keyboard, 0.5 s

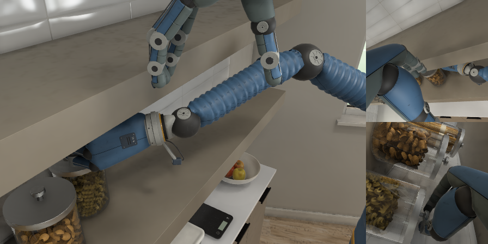R -298 487 704, -84 25 48, -52 -9 -85, 10, tips 26 50 198, 29 99 200, 11 72 101, -19 69 90. L 60 188 501, 0 100 0, 99 0 -15, 154, tips 26 17 196, 37 -167 198, 7 -168 200, -22 -169 194. Camera 699, 0 50 87, 100 0 0

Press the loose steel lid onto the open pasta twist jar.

R> d1 f10 x10
